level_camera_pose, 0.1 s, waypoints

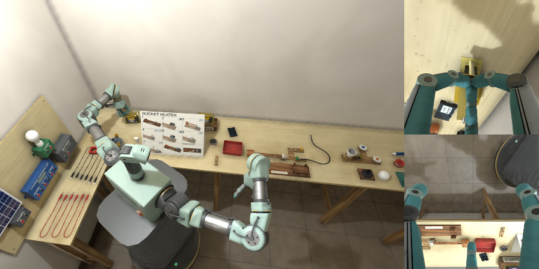R 215 1044 504, 0 100 0, -79 0 61, 142, tips 0 -82 147, 71 41 147, -71 41 147. L -617 1221 1215, 0 100 0, -68 0 73, 4, tips 0 10 133, 9 -5 133, -9 -5 133. Base. Camera 1300, -2 77 64, 100 2 0
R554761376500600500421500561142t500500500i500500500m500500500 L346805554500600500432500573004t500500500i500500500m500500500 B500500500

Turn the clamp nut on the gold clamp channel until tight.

L346805554500600500494500600000t500495497i493504495m507505495
